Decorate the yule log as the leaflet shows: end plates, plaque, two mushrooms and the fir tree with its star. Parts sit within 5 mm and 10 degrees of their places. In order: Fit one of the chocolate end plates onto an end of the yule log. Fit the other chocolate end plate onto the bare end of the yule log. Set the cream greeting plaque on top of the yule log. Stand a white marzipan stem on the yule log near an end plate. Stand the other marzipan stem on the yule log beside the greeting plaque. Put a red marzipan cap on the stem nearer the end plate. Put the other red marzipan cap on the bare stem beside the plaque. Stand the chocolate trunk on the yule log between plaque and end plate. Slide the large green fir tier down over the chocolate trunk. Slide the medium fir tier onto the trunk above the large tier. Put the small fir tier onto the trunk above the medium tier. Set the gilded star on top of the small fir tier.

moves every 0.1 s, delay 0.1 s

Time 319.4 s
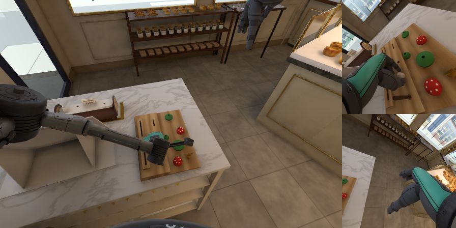C548 R555548371500600500510500599096t515488623i521606624m504606625r487607622l472604602e602528283 L488649335500600503527503404010t515471624i515435625m507456574r490460566l479461560e421559303

Lt500496500i500505500
Lt500496500i501505500
Lt500499500i500502500
Lt501494498i501506498r500500499l500500499
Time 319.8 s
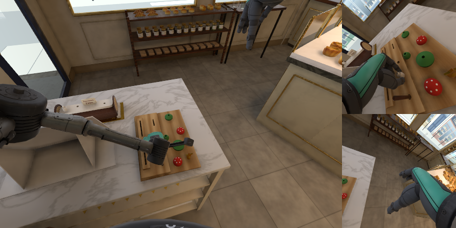C548 R555548371500600500510500599096t515488623i521606624m504606625r487607622l472604602e602528283 L488649335500600503527503404006t515469625i515438626m507456574r490460566l479461560e421559303

Lt501489496i501510496m500500497r500500497l501500497
L500499500t501487496i502512496
L500490500m500500497r500500497
L499478500m500500497r500500497l501500498
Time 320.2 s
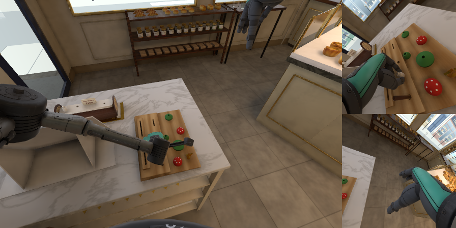C548 R555548371500600500510500599096t515488623i521606624m504606625r487607622l472604602e602528283 L488647335500600503527503404004t515467624i516440625m507456571r490460563l479461557e420558303

L498463501t502488496m500500497l500500498e488481501
L495454503m500500497r500500497l500500498e484475500
L484453509m500500497r500500497l500500498e476472496
L472460514e467474489
